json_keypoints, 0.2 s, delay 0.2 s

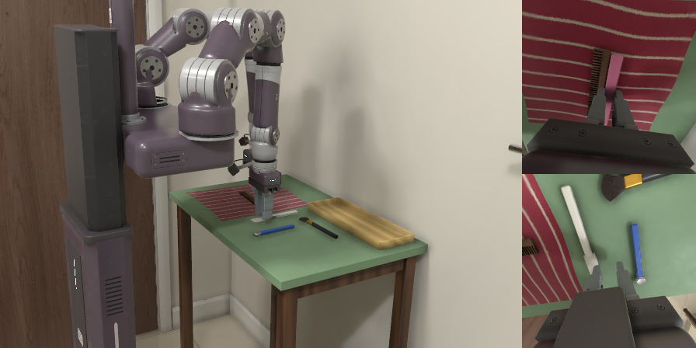R 310 -24 38, 1 0 -100, -6 -100 0, 28. L 410 166 39, -1 0 -100, 99 -10 -1, 17. Base. Camera -473 -1275 597, 50 81 -29, 85 -52 2
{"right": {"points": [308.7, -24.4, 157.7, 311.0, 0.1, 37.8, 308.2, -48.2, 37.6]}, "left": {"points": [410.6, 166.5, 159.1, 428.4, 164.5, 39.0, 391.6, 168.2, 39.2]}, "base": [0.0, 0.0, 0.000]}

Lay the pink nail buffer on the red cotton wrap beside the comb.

{"right": {"points": [311.0, -22.8, 161.1, 313.4, 1.7, 41.2, 310.5, -46.6, 41.0]}, "left": {"points": [409.7, 166.1, 155.7, 424.2, 164.5, 35.7, 395.2, 167.4, 35.7]}, "base": [-0.1, 0.0, 0.000]}
